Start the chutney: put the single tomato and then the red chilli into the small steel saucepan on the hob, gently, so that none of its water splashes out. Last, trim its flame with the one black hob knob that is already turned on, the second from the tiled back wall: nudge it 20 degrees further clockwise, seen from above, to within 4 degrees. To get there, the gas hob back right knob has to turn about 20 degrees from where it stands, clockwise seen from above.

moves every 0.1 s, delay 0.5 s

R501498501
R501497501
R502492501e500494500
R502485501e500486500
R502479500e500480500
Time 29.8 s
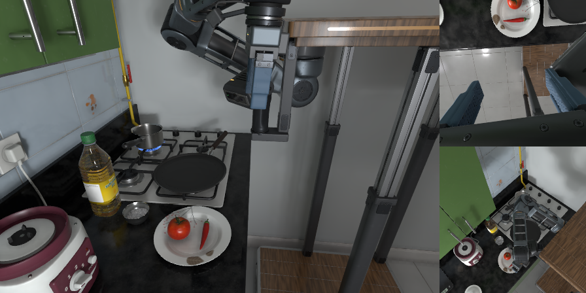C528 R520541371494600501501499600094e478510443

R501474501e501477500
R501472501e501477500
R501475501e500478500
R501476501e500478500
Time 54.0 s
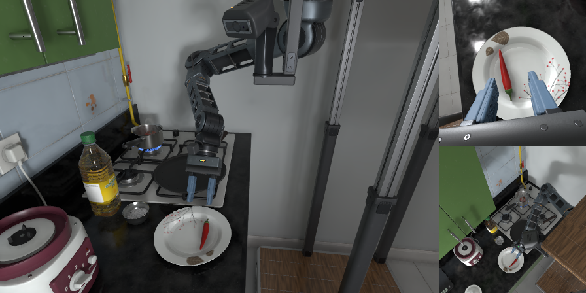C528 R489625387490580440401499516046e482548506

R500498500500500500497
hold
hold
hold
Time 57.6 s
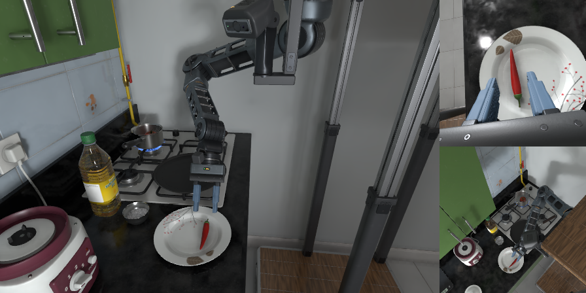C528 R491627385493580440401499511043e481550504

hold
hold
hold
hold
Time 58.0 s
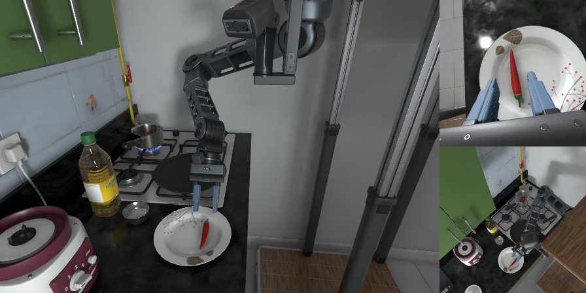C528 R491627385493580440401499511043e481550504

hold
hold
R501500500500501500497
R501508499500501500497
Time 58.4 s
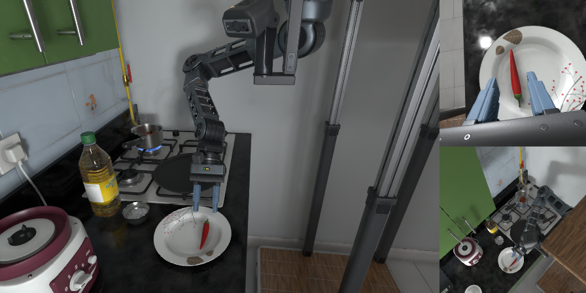C528 R491627385493580440401499511043e481550504

R500516497
R500521495e508523497
R500522495e512528499
R500519497e511523499
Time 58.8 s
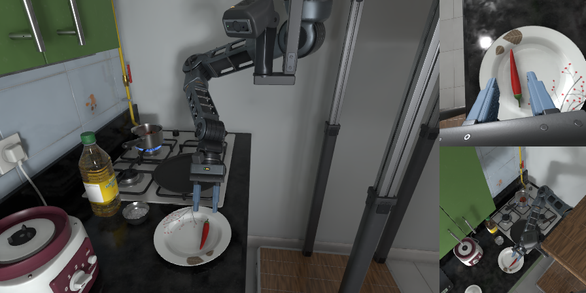C528 R491627385493580440401499511043e481550504

R500516498500501500500e507515498
R500514498
R501511498500500500497
R501506499500500500497
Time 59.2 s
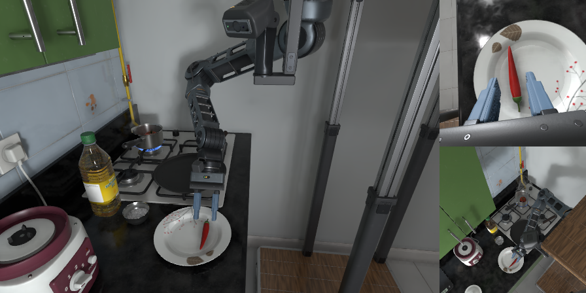C528 R491634384492580440401500512040e483556503

hold
R501499500500500500500
R501498500500500500497
hold
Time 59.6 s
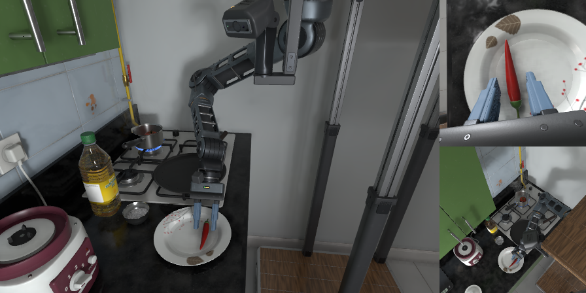C528 R490642383492580440401500513040e487564502

R500498500500500500497
hold
R501499500500500500497
hold
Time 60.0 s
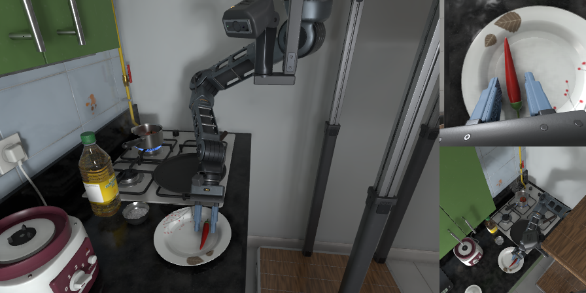C528 R490643382492580440401500513034e487564501

R501499501500500500497
hold
R501498500500500500497
hold
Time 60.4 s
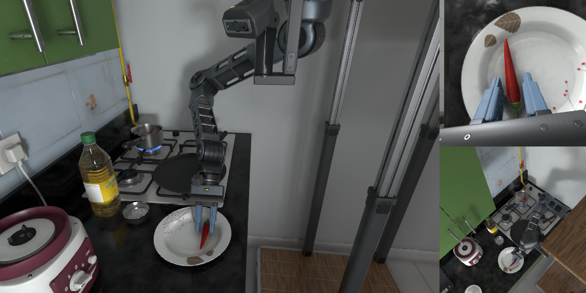C528 R490643382492580440401500513028e487564501

R501498500500500500497
hold
R501499500500500500497
hold
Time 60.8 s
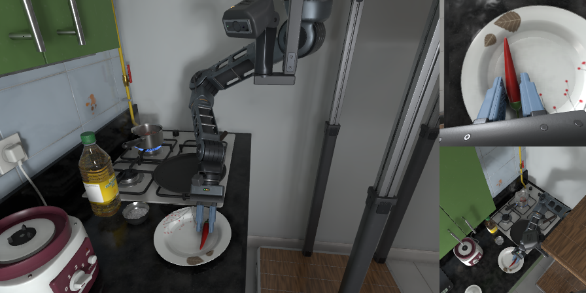C528 R490643383493580440401500513022e487564502

R501499500
hold
hold
hold
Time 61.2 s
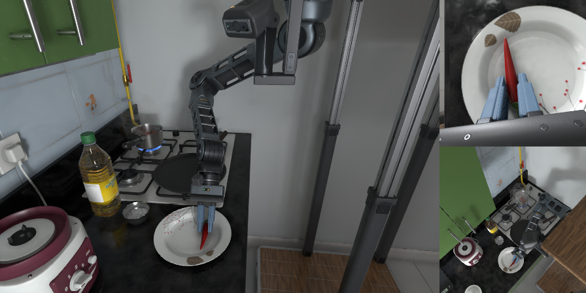C528 R490643383493580440401500513018e487564502

hold
hold
hold
hold
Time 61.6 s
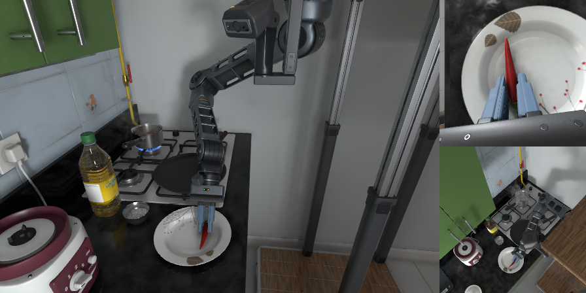C528 R490643383493580440401501513017e487564502

hold
hold
hold
hold
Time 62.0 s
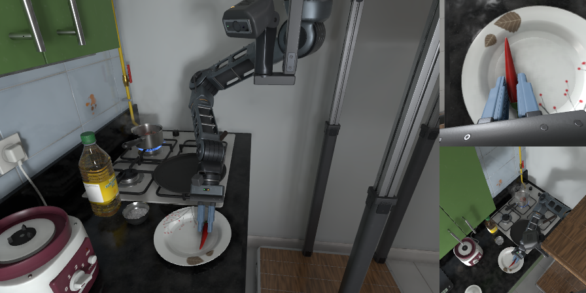C528 R490643383493580440401501513017e487564502

hold
hold
hold
hold
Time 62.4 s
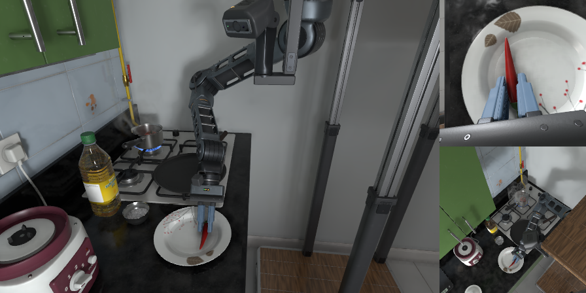C528 R490643383493580440401501513017e487564502

hold
R500486500
R499472501500500501500
R492458504499500502500e490472508
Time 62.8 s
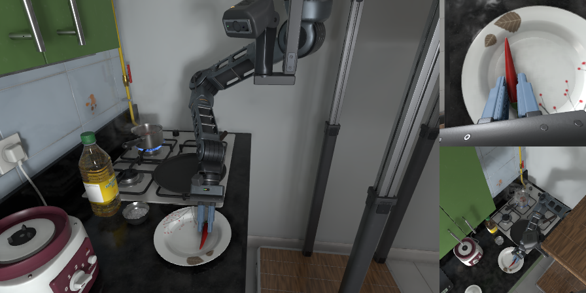C528 R490643383493580440401501513017e487564502

R484452508499501502500
R477450515499502502500
R473453522499502502500
R471460530500502502500e500446526
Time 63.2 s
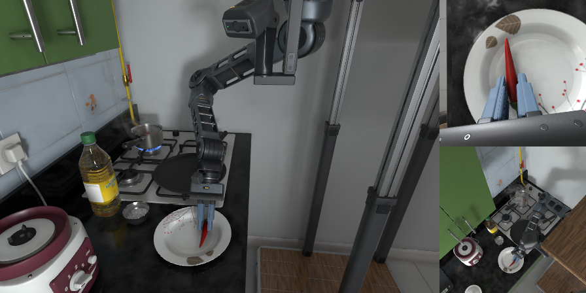C528 R490639383493580440401500513017e487563502

R471466536501502502500e505445527
R472471540501503502500e510446526
R472474544501503502500
R473479547502503503500
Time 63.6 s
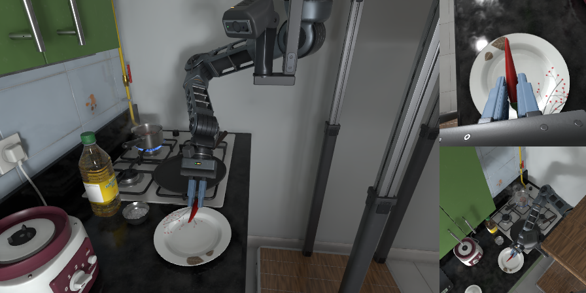C528 R482620387489579440401498515017e483550507

R473482549503503504500
R474483549503503504500e520453516
R475484549504503505500e520452513
R474486552505503506500e522459512
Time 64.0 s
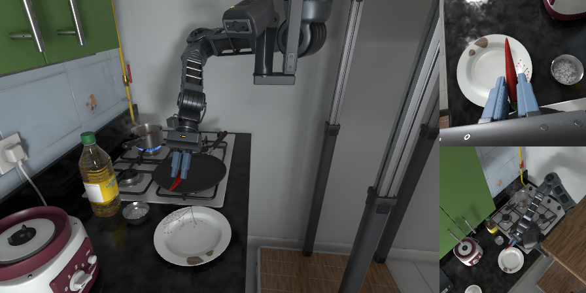C528 R468605405484579441402494519017e487521521

R474487552505503507500e526475517
R474487552506503507500e529489522
R474488552508503507500e528496522
R474490553509502507500e526502520
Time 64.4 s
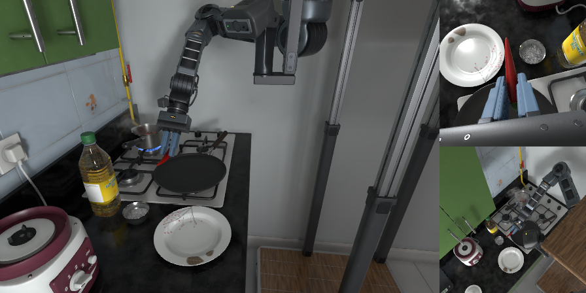C528 R458599423478580445403489522017e493507528

R474492554510502506500e522501515
R474494554512502503500e515500510
R474497554514502501500e508499505
R475501553514501497500e500496499
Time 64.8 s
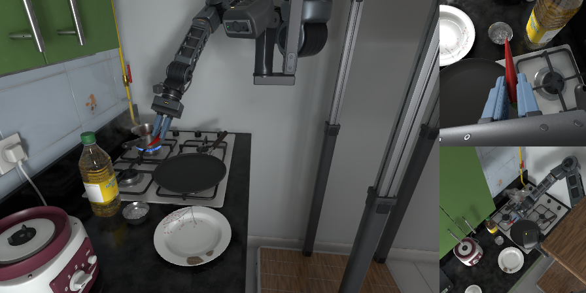C528 R446594448467582454406476525017e507494537

R476504554514501494500
R476506553514502492500
R477509554515503490500
R478511552514503489500
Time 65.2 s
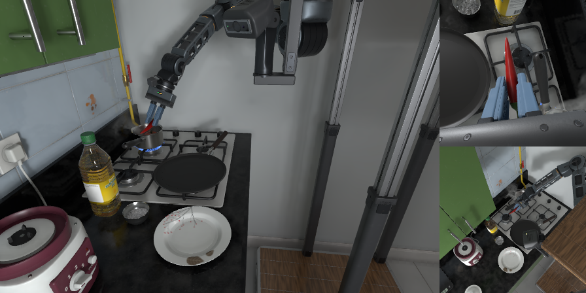C528 R436592468462586466408468523017e513494541

R481510549513502489500
R486508538510502491500
R490505525508502493500
R496502513
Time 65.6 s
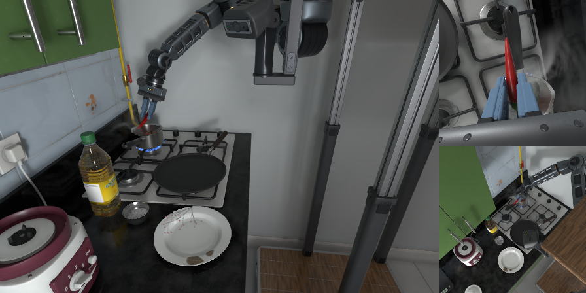C528 R426595491470594485406473519017e512493540

hold
R501499500
hold
hold
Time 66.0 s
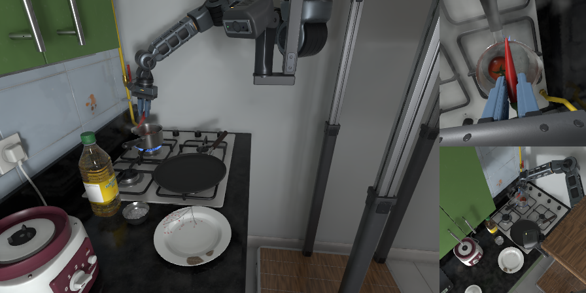C528 R418599510484599501403484519017e503497535

hold
hold
hold
hold
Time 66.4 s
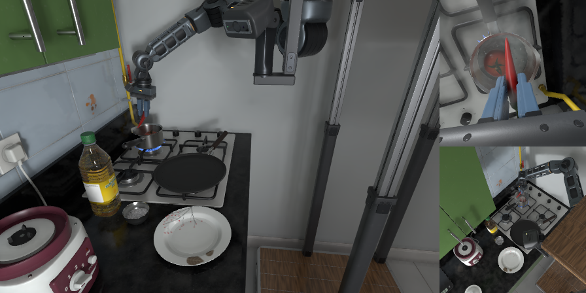C528 R418600512486599504403486519017e501498533

hold
hold
hold
hold
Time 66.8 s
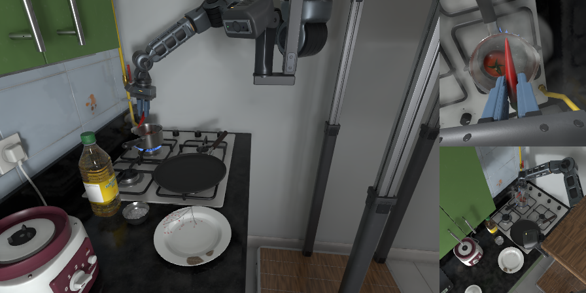C528 R417600512486599504403486519017e501498533

hold
hold
hold
hold
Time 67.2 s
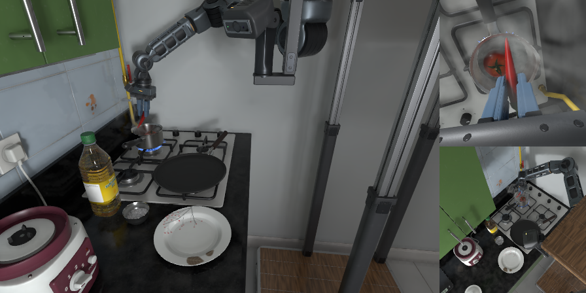C528 R417600512486599504403486519017e501498533

hold
hold
hold
hold
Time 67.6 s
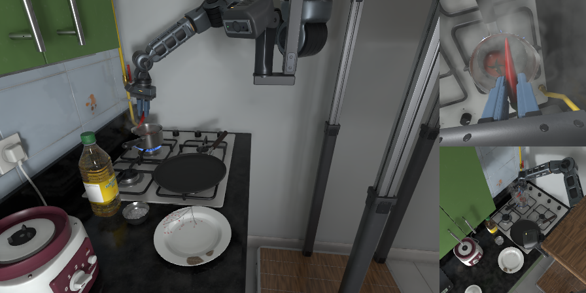C528 R417600512486599504403486519017e501498533

hold
hold
hold
hold
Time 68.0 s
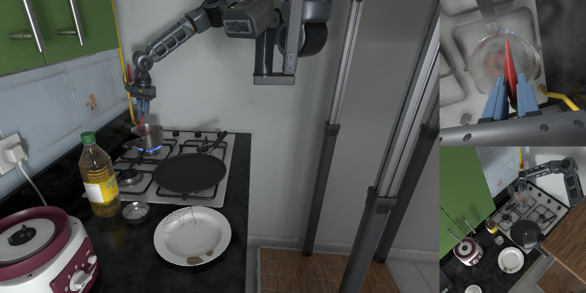C528 R417600512486599504403486519017e501498533

hold
hold
hold
hold
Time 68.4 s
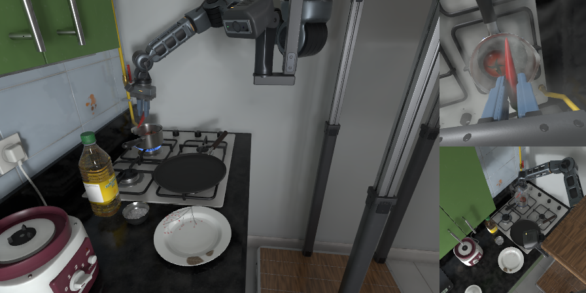C528 R417600512486599504403486519017e501498533

hold
hold
hold
hold
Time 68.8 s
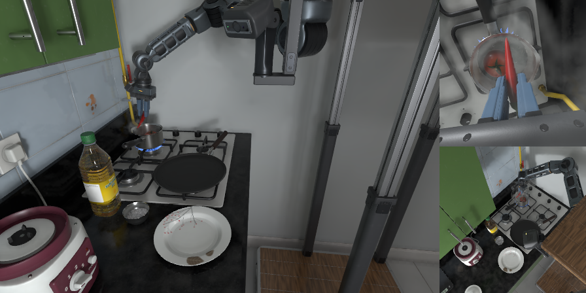C528 R417600512486599504403486519017e501498533

hold
hold
hold
hold
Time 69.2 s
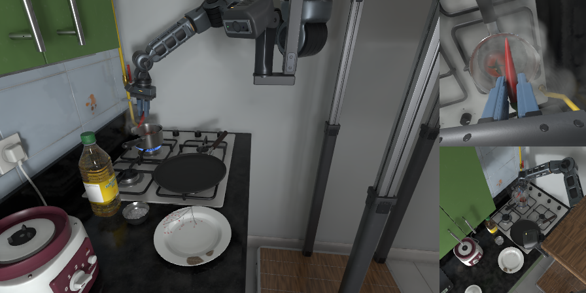C528 R417600512486599504403486519017e501498533

hold
hold
hold
hold
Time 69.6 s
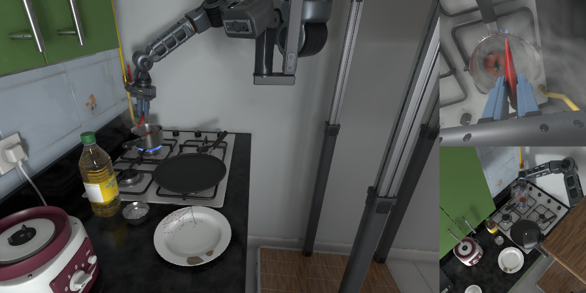C528 R417600512486599504403486519017e501498533

hold
hold
hold
hold
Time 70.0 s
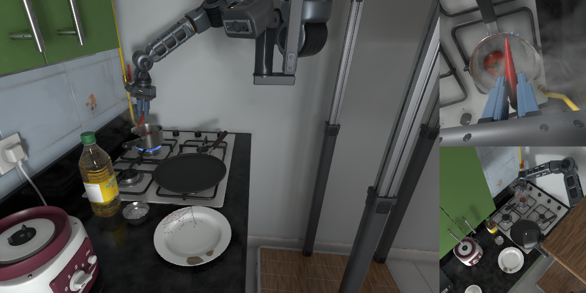C528 R417600512486599504403486519017e501498533

hold
R500499500500500499500
R497504502502500497500
R494511503504500494500
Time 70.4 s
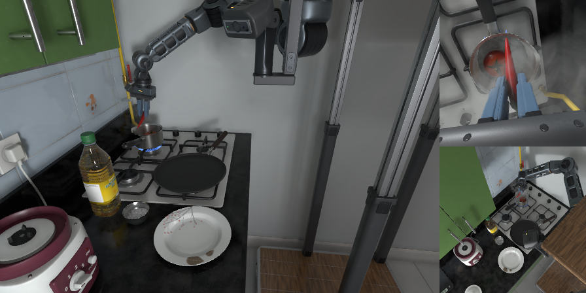C528 R417600512486599504403486519017e501498533

R492517505505501491500
R490520505505501490500
R493519504504501492500
R496517502503500495500
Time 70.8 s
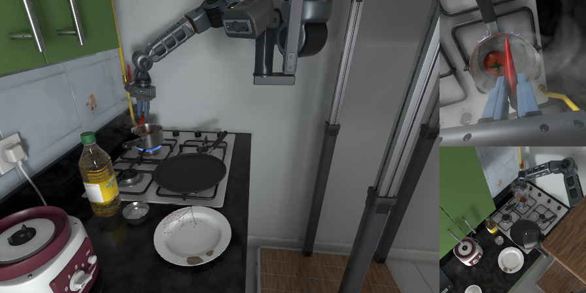C528 R417601512488599505403487519017e500499532

R498514502502500498500
R499514500
R500513500501500500500
R501514500
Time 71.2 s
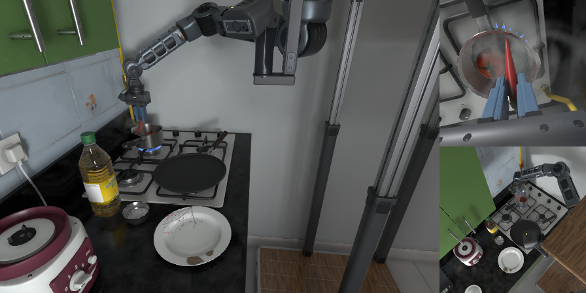C528 R413609514501599511402499519017e490508525

R501513500
R501511500500500500509
R501506499
R501501499
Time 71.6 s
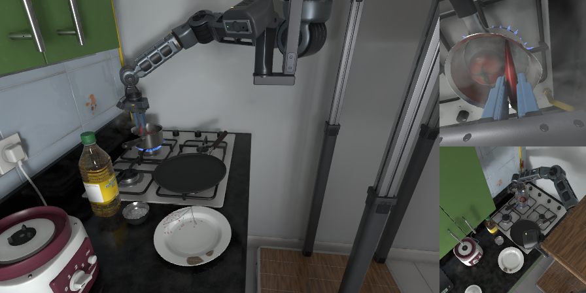C528 R412615514503599512402501519017e488512522

hold
hold
hold
hold
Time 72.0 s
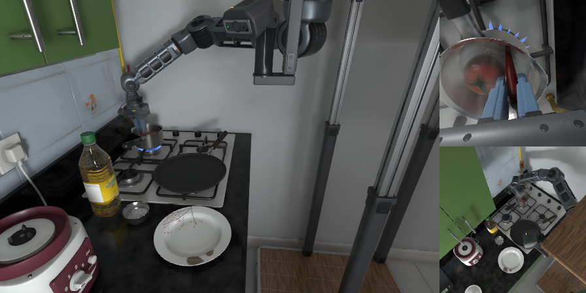C528 R412621514504599513402501519017e487517521

hold
R501486499
R501473500
R501465501501504502500
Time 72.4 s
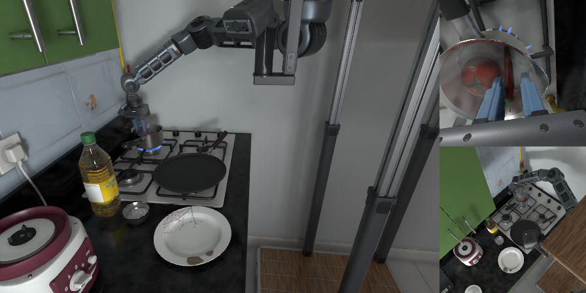C528 R412621514503599513402501519026e487517521

R502467502501509504500
R502476503502514505500
R502488505503516506500e505490504
R501495504503518507500e506498506
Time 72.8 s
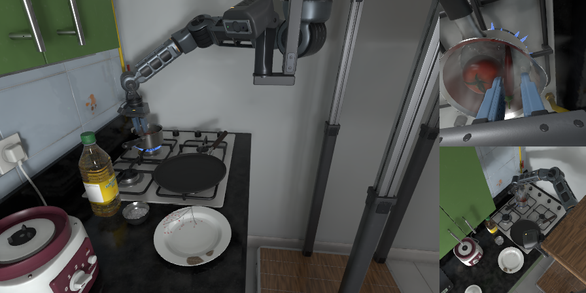C528 R412618514503599513402501519026e487516522

R502496505503518507500e506498506
R502496505503518507500
R502496505504518507500
R502496504503518507500e505501505
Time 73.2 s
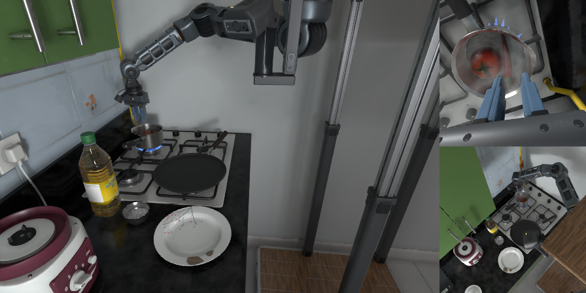C528 R412607515500599515406495533026e490506524

R502495504503517508500e505505507
R502496505503518508500
R502496505503518508500
R502496504502518508500
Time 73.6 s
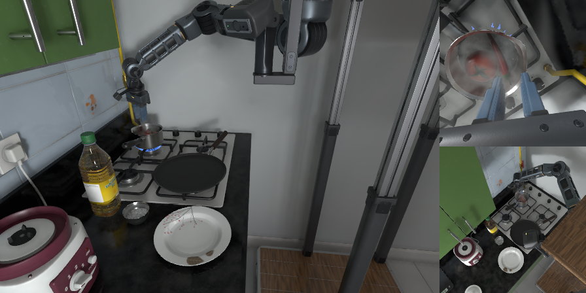C528 R413606518494598521419483556026e492504526

R503496505502518508500
R503497505502517508500
R502497504502517508500e504503504
R502497504501517509500e504511507
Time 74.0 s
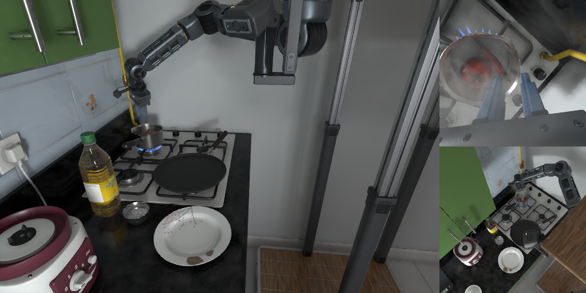C528 R413605520490596527438473574026e494504528

R503497504501518509500e505507506
R503496505501517509500
R502496504501517509500
R503497505501517509500
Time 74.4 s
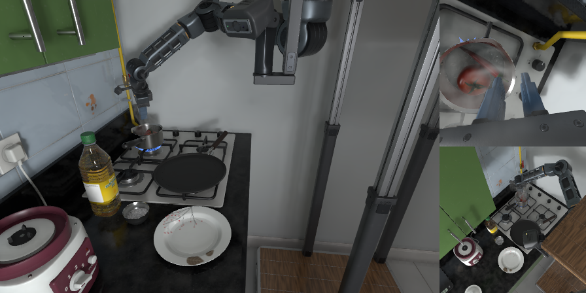C528 R414604522486593534466463586026e495502528

R503497504501517510500
R503497504500517510500
R503497504500517509500
R503498505500518509500
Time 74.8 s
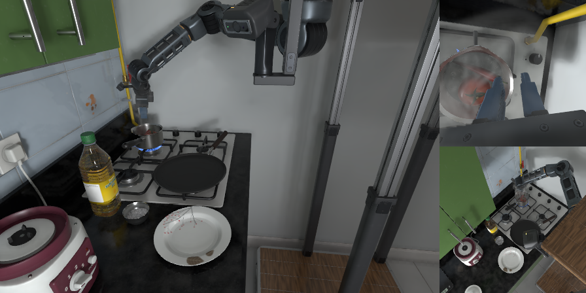C528 R414603524483591538490460591026e496504530

R503498504500517510500
R503498504500517510500
R504498504500517510503
R504498504500517509500
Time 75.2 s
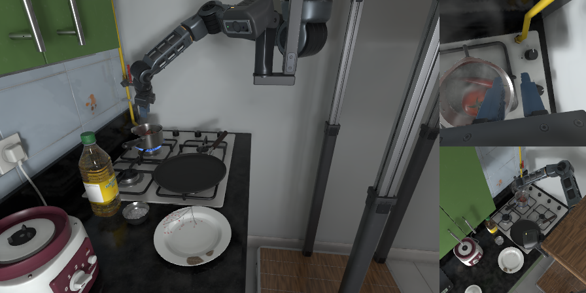C528 R415603526481588544522460589026e497504531

R504498504500517509505
R503498504500517510500
R504498504500517510509
R504498504499517509500
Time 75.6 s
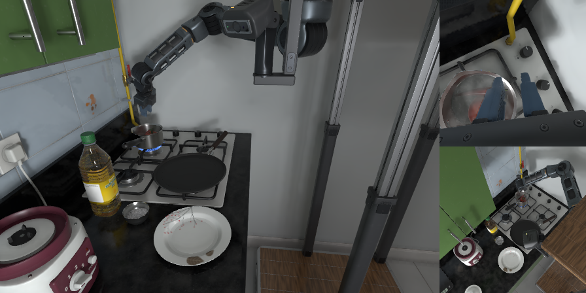C528 R416603528481585548545464581026e497505531

R504499504499518508505
R505499505500518508500
R506498506500518508514
R509496511500518508500
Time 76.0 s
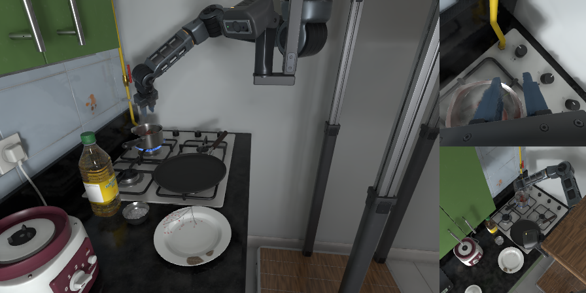C528 R417603530482582554571473565035e498508532

R513497516499518507507
R521506525498517507500
R528516532496517508500
R531527532495517507500
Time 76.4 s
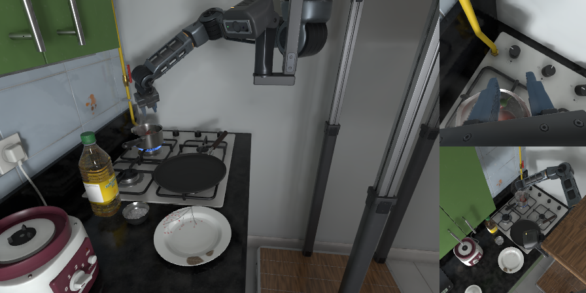C528 R419603532487581557588483544049e498510532

R530533525494517505500
R528537519494517503500e515524510
R526536517494516501500
R521529512495513500500
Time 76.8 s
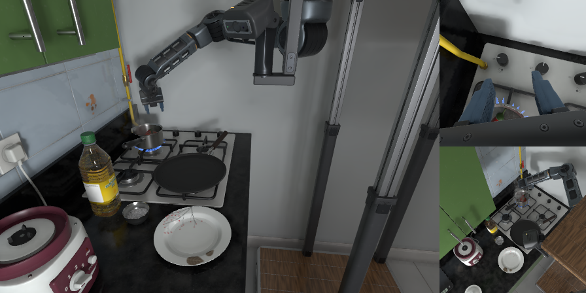C528 R425605540492581558597493523056e501512536

R514519507497509500500
R507508503
R503502500499501500500
hold
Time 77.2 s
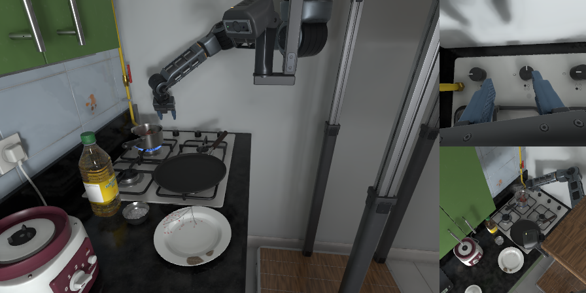C528 R437619551500585552600500499056e510521543

hold
hold
hold
hold
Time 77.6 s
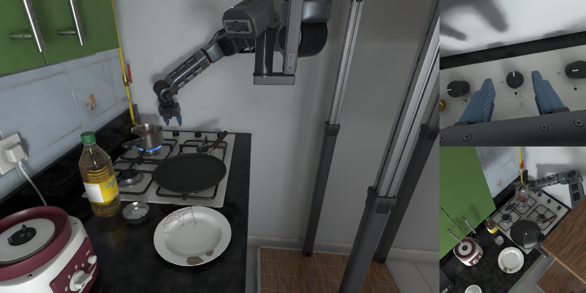C528 R442627554506588548599500488056e513527544

hold
hold
hold
hold
